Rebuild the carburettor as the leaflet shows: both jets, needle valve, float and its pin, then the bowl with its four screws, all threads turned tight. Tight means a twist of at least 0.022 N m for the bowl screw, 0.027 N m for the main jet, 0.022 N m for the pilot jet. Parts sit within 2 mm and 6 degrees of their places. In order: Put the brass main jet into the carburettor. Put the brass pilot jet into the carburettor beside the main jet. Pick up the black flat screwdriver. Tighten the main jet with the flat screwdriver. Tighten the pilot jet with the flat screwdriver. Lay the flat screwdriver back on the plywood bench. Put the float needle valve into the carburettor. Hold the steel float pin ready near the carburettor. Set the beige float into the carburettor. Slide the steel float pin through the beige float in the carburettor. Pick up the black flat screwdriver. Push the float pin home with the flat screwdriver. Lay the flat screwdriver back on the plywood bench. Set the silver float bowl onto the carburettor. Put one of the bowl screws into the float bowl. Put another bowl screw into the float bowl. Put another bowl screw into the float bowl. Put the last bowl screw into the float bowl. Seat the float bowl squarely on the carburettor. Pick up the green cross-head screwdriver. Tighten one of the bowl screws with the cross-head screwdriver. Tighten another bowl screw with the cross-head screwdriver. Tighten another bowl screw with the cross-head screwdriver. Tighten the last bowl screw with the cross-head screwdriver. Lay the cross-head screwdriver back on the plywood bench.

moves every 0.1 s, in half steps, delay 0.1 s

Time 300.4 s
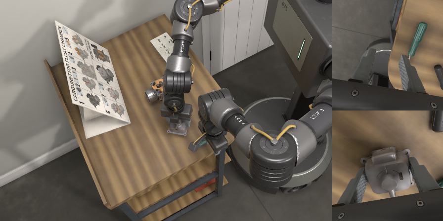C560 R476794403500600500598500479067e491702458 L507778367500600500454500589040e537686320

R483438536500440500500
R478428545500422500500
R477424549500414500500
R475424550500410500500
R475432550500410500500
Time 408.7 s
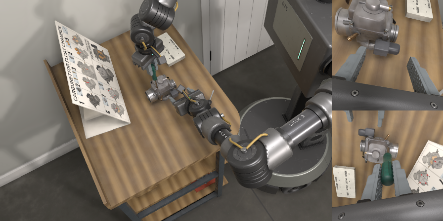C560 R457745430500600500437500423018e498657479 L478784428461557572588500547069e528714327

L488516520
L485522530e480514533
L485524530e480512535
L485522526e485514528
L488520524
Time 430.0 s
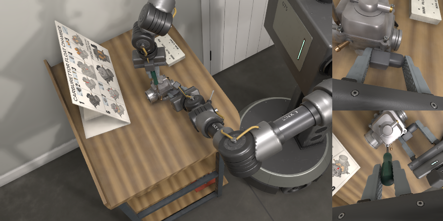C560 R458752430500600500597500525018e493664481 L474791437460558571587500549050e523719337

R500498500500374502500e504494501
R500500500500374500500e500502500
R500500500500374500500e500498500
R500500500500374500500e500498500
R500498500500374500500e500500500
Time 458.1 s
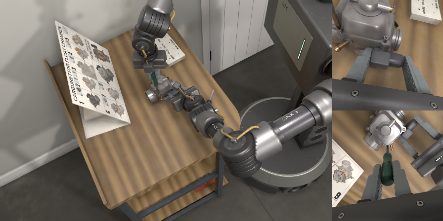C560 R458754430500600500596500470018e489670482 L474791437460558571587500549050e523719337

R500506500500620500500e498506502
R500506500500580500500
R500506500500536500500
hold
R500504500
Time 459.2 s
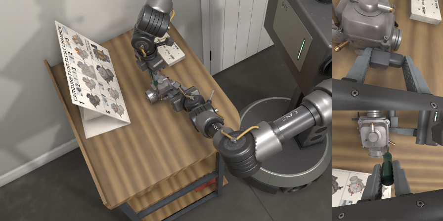C560 R457752430500600500572500430018e490670482 L474791437460558571587500549050e523719336

R502500500500380500500
R500498500500374500500
R502498500500374500500
R500498500500374500500e518472493
R502500500500372500500e513480496
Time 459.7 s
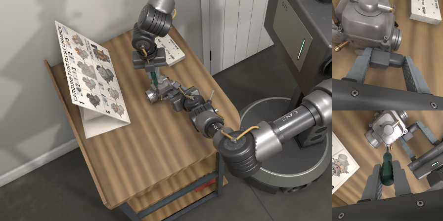C560 R458752430500600500599500516018e492666481 L474791437460558571587500549050e523719336

R500500500500374500500e504494499
R500500500498374500500
R500500500498374500500e502496502
R500498500500374500500e502498502
R502500500500374502500e495506503
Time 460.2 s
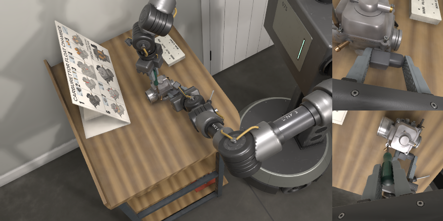C560 R458752430500600500523500597018e494663480 L474791437460558572587500549050e523719336

R500500502500374502500e498502502
R500500502500372500500e500498500
R500498502500372500500e500498498
R500498500500372500500e500500500
R500500500500372500500e500502502
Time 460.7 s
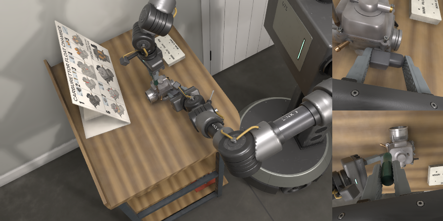C560 R458752430500600500426500567018e493663481 L474791437460557572587500549050e523719337

R500500500500372500500e502498498
R500500500500372500500e502498500
R500498500500374500500e502498500
R500498500500372500500e500500502
R500500500500382500500e498504502
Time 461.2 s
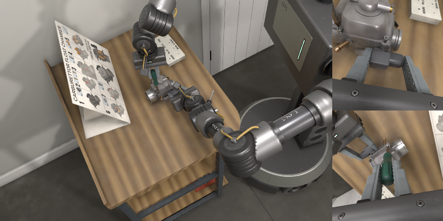C560 R458752430500600500403500477018e494663480 L473791437460558572587500549050e523719336

R500500500500422500500
hold
R500500500
R502502500500500500500
hold
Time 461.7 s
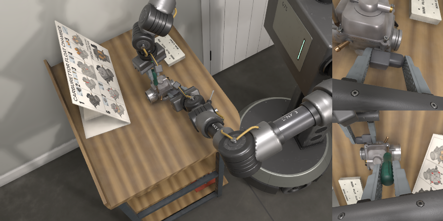C560 R458752430500600500423500436018e493663480 L473791437460558572587500549050e523719336

R500502500
R500506500
R500508500
R502506500
hold
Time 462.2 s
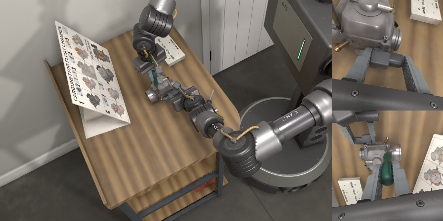C560 R457754430500600500423500436018e493664480 L473791437460558572587500549050e523719336

hold
R500504500500546498500
R500506500500594498500
R500506500498624500500
R502506500498628500500
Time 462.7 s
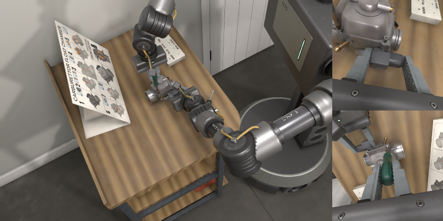C560 R458754430500600500405500470018e492666481 L473791437460557572587500549050e523719336

R502506500498628500500
R500506500498628498500e489520504
R500506500500630498500e498506502
R500506500500628498500e498504500
R502506500500628500500e496506499
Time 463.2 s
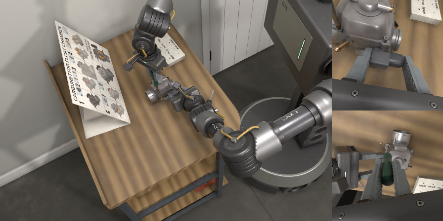C560 R458754430500600500428500569018e489670483 L474791437460558571587500549050e523719336

R502506500500630498500e498504500
R500506500500628498500e500502498
R500506498500626498500e500504498
R502506498500628498500e500502498
R502506498500630500500e500500498
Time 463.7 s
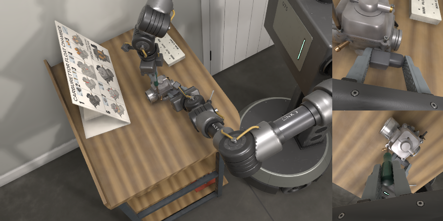C560 R458754430500600500526500597018e489670482 L474791437460557572587500549050e523719336

R500506500500630500500e498504502
R500506500500628498500e498506500
R500506500498628498500e496506497
R500506500500626498500e498506500
R500506500500628500500e498504498
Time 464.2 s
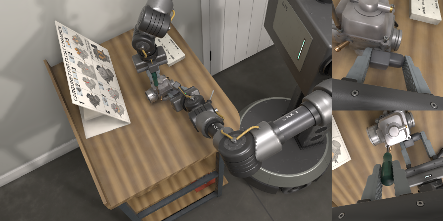C560 R458754430500600500599500512018e489670482 L474791437460558571587500549050e523719336

R500506500500628498500e500502500
R500506500500628500500e498504500
R500506500500620500500e500502500
R500504500500580500500
R500504500498536498500
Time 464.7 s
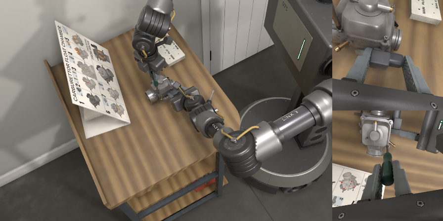C560 R458754430500600500570500428018e489670482 L474791437460558571587500549050e523719337

hold
R500504500500502500500
R502498498
R502494498
R500490500
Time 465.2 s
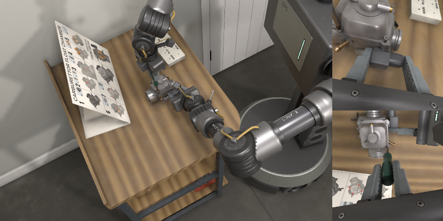C560 R458753430500600500564500423018e489670482 L474791437460558571587500549050e523719336

R500492500498492500500
R500494500500452500500e509482497
R500498500500408500500
R500498500500380500500
R502500500500374500500
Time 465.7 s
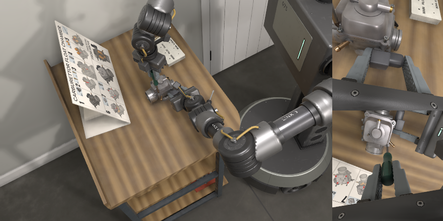C560 R458752430500600500593500463018e491667481 L474791437460558572587500549050e523719337

R500498500500374500500
R502500500500374500500e511484496
R500498500500374500500e506492499
R500500502500374502500e502498502
R500500500500372502500e500498502
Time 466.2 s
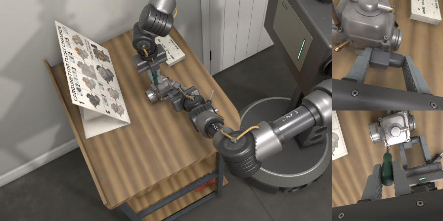C560 R458752430500600500583500555018e493664480 L474791437460558572587500549050e523719337

R500500500500374500500e500500502
R502498500500372500500e500498500
R502500502500372500500e500500502
R500498500500372500500e502498502
R500500500500374500500e500502500
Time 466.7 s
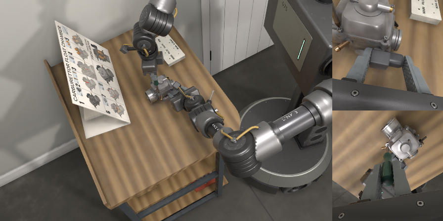C560 R458752430500600500481500598018e493663481 L473791437460558572587500549050e523719336

R500500500500372500500e500500500
R500500500500374500500e500500502
R500498502500372500500e500498502
R500498500500374500500e500500502
R500498500500372500500e500500500
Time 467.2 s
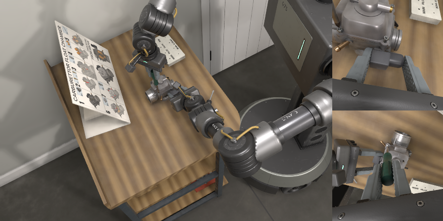C560 R458752430500600500408500540018e493663480 L473791437460558572587500549050e523719336

R500500500500374500500e500500500
R500500500500372500500e500502502
R500500500500380500500
R500500500500420500500
R500500500500464500500
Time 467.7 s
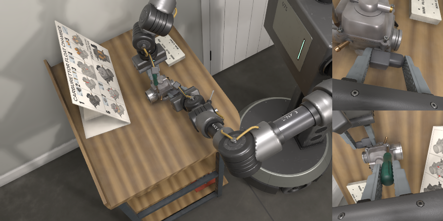C560 R458752430500600500421500439018e494662480 L473791437460558572587500549050e523719336

hold
hold
R500502502
R502502500
R502506500
